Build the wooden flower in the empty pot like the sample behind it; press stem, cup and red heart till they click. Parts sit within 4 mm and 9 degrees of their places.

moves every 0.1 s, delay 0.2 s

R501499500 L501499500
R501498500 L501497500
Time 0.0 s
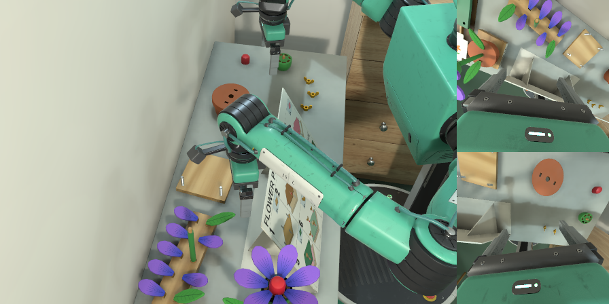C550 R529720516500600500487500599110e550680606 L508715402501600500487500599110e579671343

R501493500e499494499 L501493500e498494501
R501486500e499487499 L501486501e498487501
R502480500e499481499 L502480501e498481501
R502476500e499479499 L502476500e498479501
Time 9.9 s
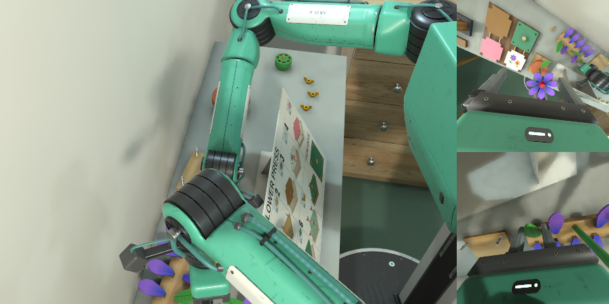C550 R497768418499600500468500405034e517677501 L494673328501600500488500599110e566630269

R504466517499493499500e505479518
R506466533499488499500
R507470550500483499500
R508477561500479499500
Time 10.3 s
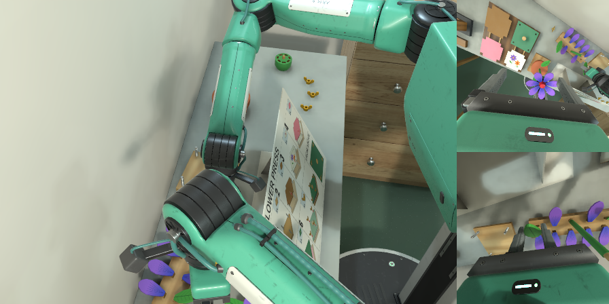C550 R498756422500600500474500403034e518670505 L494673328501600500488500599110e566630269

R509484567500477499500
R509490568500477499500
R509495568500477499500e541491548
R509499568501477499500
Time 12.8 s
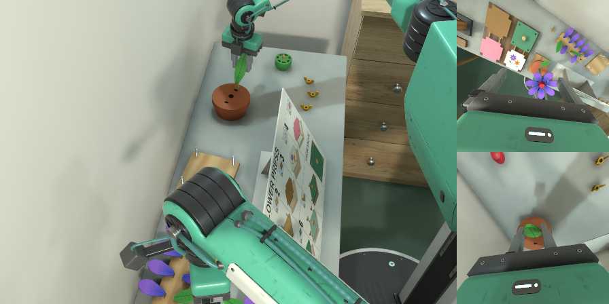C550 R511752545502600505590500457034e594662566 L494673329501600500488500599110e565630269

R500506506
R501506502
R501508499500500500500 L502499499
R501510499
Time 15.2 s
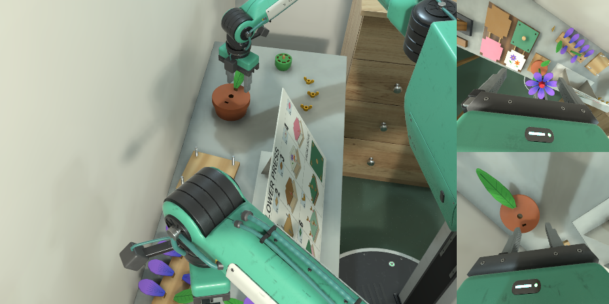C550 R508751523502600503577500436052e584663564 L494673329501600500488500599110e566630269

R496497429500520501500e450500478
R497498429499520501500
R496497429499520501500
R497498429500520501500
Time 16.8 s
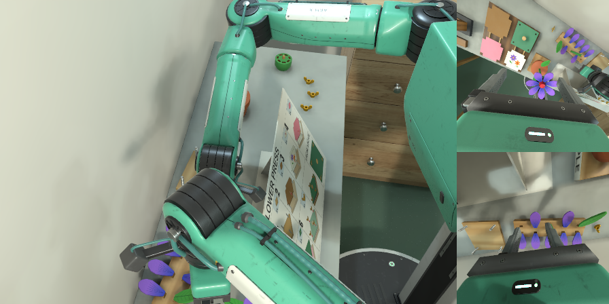C550 R496750406501600500483500401052e515673495 L494673328501600500488500599110e566630269

R473509439499506501500
R475512448500504501500
R480513461500503501500
R486512477
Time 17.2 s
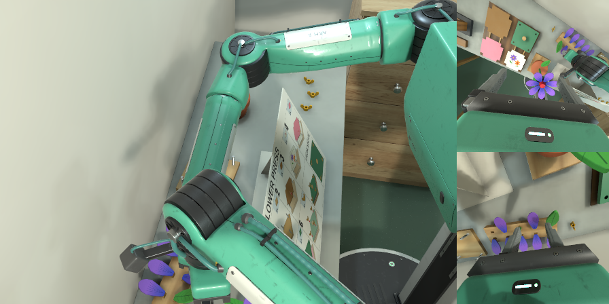C550 R485754375501600500471501404052e512678466 L495673328501600500488500599110e566630269

R492510490
R496506498
R499503502499500501500
R500500502
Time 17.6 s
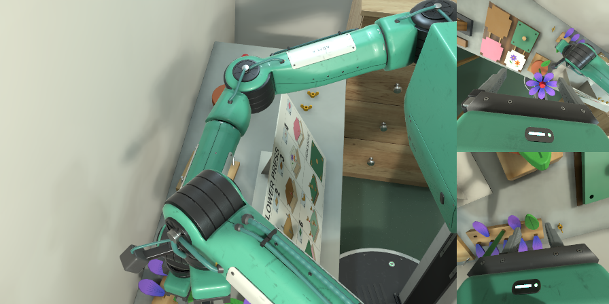C550 R480759366501600501469501405052e514682451 L495673328501600500488500599110e566630269

hold
hold
R501508502
R502517503
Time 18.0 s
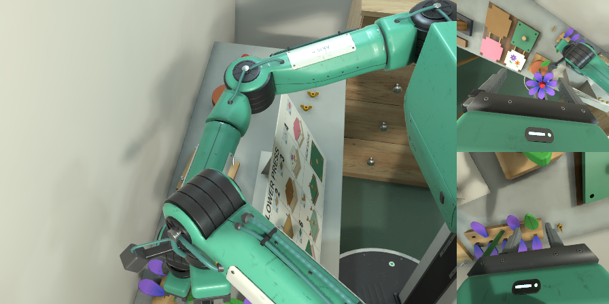C550 R480760366500600500468500405052e514682451 L495673328501600500488500599110e566630269

R502522503
R501520502500500501500
R501515502
R501508501
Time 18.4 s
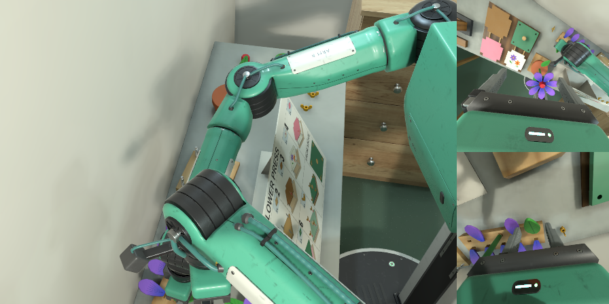C550 R480766366500600500468500405052e515685450 L495673328501600500488500599110e566630269

hold
hold
R501499501500500500460
R501499501500500500460
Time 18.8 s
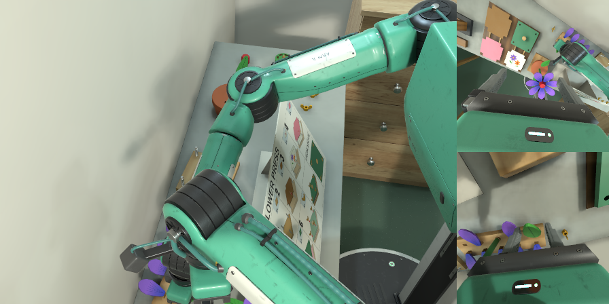C550 R480770366499600500468500405052e516688449 L495673328501600500488500599110e566630269

R501499501500500500460
R501499502500500500490
R501499502500500500490
R501499501500500500490
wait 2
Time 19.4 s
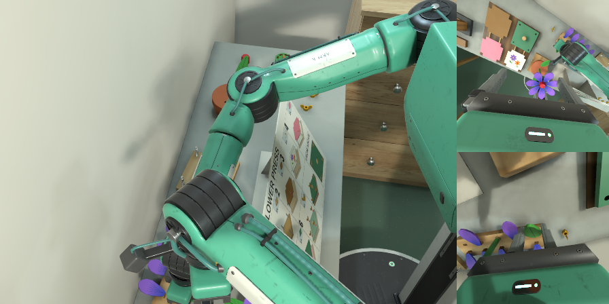C550 R480770366500600500469500405034e516688449 L495673328501600500488500599110e566630269

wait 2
R501491501
R501483501
R501472502
R501464504500501500500e494479507
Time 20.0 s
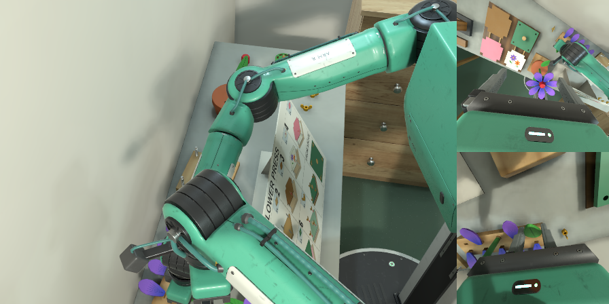C550 R480768366500600500469500405034e516687449 L494673328501600500488500599110e566630269

R499451513500506500500
R496443525500511501500
R495444540500517501500
R494451551501521501500
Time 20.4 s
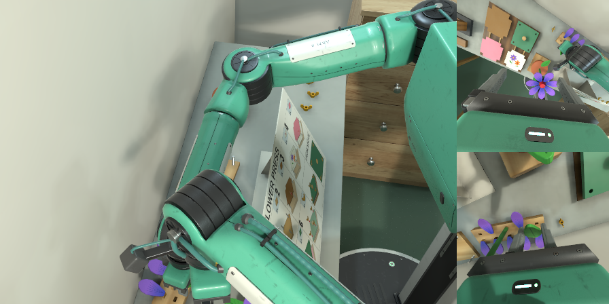C550 R479752369499600500463500407034e513678454 L495673328501600500488500599110e566630269

R494461559501524501500
R496468564501525501500
R499477568501526500500
R502484571501525500500
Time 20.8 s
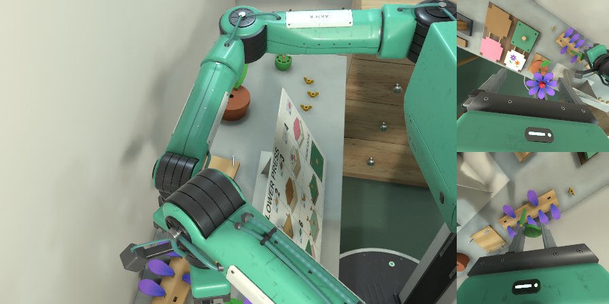C550 R477733390497600501437499422034e511667474 L495673328501600500488500599110e566630269

R505493572501524499500
R508499572500524499500e521496560
R511505571499523499500
R513507570499521499500
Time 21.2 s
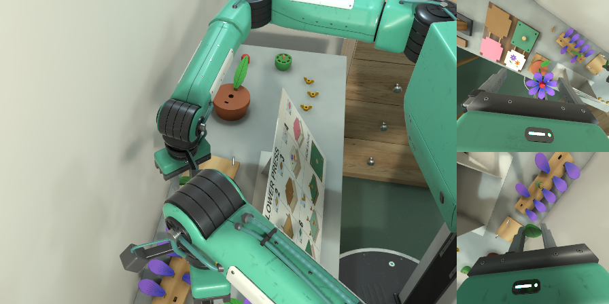C550 R477728419498600503414500449034e516663500 L495673328501600500488500599110e566630269

R514511569499520499500
R515513568499520499500
R516515568498520499500
R515515567498519500500e542504544
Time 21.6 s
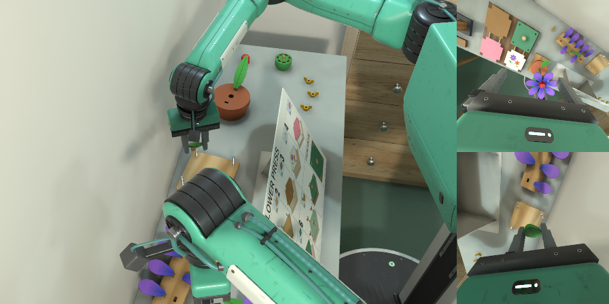C550 R482731448499600502403500477034e528663524 L495673329501600500488500599110e566630269

R515515567499519500500e543501540
R515515566499519500500e544501536
R515516567498519500500e546504533
R514514567498519500500e543500527
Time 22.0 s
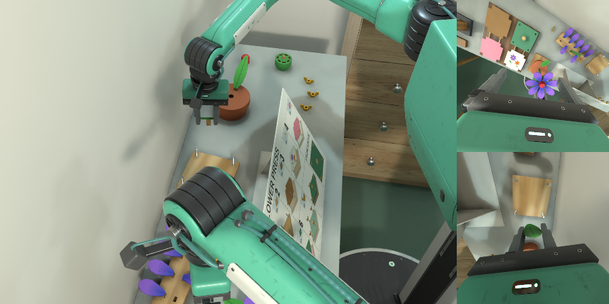C550 R488738476500600499400500505034e546665544 L495673329501600500488500599110e566629269

R513516566499519500500
R512517562499518501500
R509518550500514501500
R507517535500510500500
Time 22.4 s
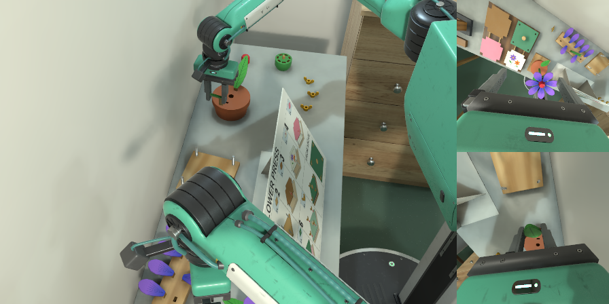C550 R493745504499600497405500532034e566665557 L495673329501600500488500599110e566630269

R504515518500506500500
R502511506
hold
R501500498
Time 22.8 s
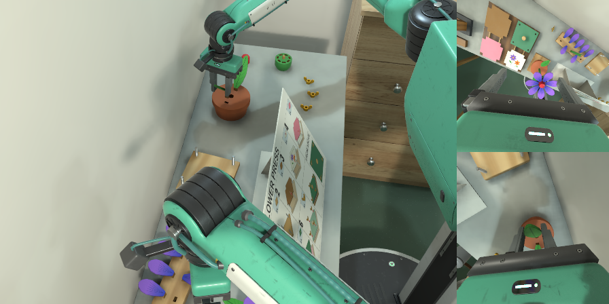C550 R495752517499600496410500544034e575666560 L495673329501600500488500599110e566630269

hold
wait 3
R501499498
hold
hold
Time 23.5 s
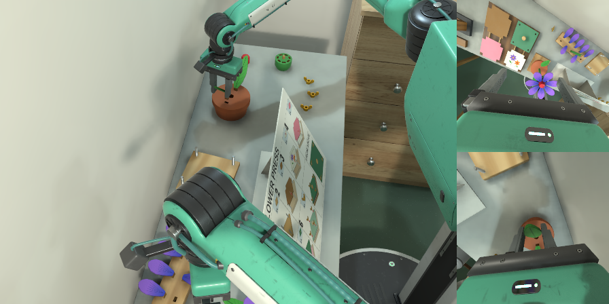C550 R495753517498600496410500544034e574666560 L494673329501600500488500599110e566630269

hold
R500503499
R500508499501500500500
R500512499
R501512499
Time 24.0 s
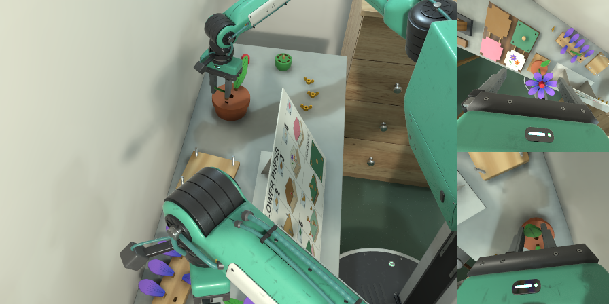C550 R495753517498600496410500544034e574666560 L494673329501600500488500599110e566630269

R501512499
R501511499
R501506500
R501501500
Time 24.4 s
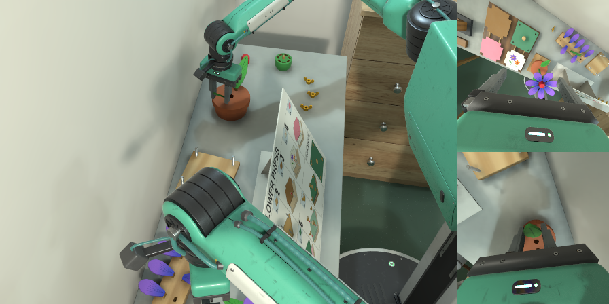C550 R495759517498600497410500544034e572668559 L494673329501600500488500599110e566630269

R501499500500500501500
hold
hold
hold
